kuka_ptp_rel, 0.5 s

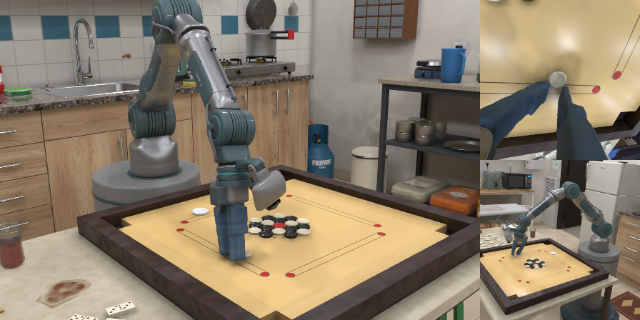R joints 48 41 89 -9 36 91, 467 -514 782, 10 -25 -96, 73 -64 24, 21. Torso joints 23. Base. Camera 752 -1373 1214, -29 92 -26, 95 30 -2

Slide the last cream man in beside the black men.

PTP_REL {A1 -4.44, A2 -0.79, A3 1.58, A4 13.03, A5 -0.62, A6 -39.06}
